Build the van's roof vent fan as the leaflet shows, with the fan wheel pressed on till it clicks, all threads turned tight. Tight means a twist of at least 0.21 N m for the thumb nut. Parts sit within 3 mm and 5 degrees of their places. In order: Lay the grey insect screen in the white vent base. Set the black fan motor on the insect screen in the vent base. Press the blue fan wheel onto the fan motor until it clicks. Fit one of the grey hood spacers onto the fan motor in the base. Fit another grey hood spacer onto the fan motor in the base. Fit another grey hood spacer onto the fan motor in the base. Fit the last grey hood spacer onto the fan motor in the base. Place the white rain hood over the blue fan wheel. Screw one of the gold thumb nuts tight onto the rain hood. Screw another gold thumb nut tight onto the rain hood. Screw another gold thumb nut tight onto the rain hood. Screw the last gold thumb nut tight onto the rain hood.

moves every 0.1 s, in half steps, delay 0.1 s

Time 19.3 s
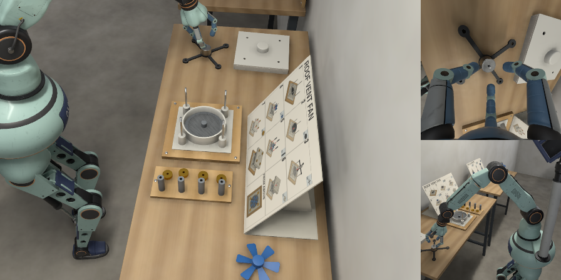C550 R498753575530595507583477449050t500467647i529516647m471517647e421636537

R506540505494500502500
R500532500
R499528498
R500516500
R500504500
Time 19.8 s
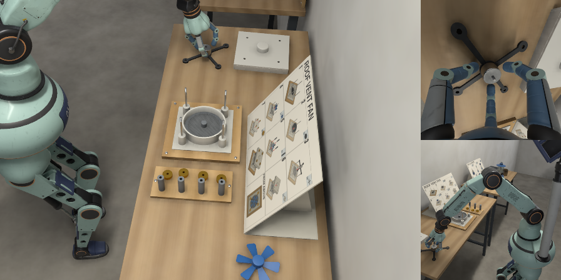C550 R499762576529596502583476449050t500467647i529516647m471517647e427644542

hold
hold
hold
Rt500505500i496497500m505497500
hold
Rt500505500i495498500m505497500
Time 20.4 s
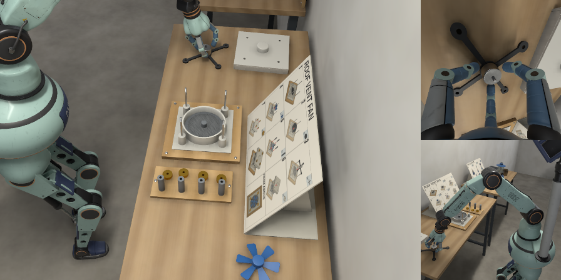C550 R499762576529596502583476449046t500469647i527515647m473516647e427644542

Rt500505500i495498500m505497500
Rt500505500i495498500m505497500
Rt500505500i496497500m505497500
Rt500505500i500499500m501499500
Rt500503499i494497498m506497498
Rt500511495i484491492m516491492
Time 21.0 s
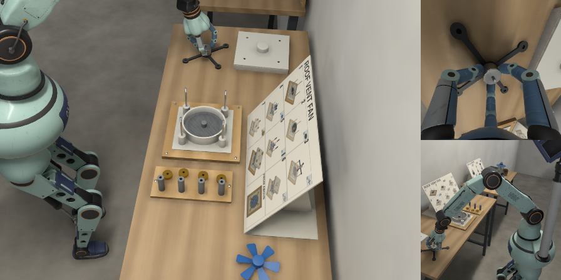C550 R499762576529596502583476449032t500477647i522513647m479512647e427644542

Rt500518491i474485486m526485485
R501492497t500521489i472484483m527484482
R501476489t500520490i473485484m527485483
R501462468
R500456441498498501500
R499454423498496501500
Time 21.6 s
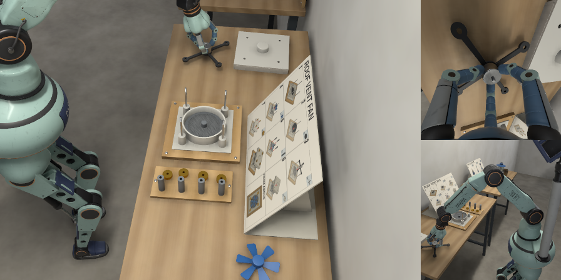C550 R499757571529596502583476450029t500478646i521512646m480511646e425641539

R498452415501494502500
R499450412
R499450412499496503500
R499450410499496503500
R499452410499496503500
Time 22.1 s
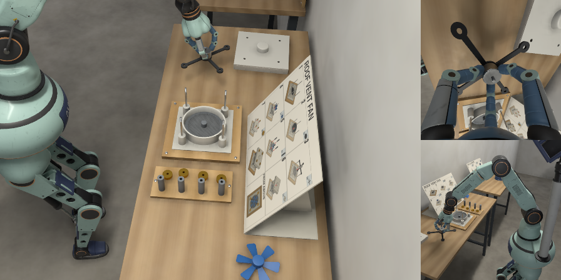C550 R499743547527596503586477454029t500478646i521512646m480511646e419630526

R501452411498496501500
R499452412498496501500
R499450410499494503500
R499450412
R501454411501496502500
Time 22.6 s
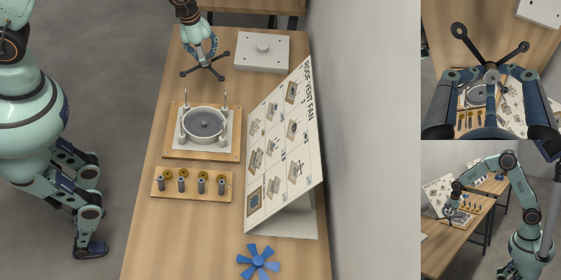C550 R499730523526596504588478458029t500478646i521512646m480511646e411622514

R500462408501496502500
R499478404499496503500
R501496403498494501500
R500508401498494501500
R499514404498496501500
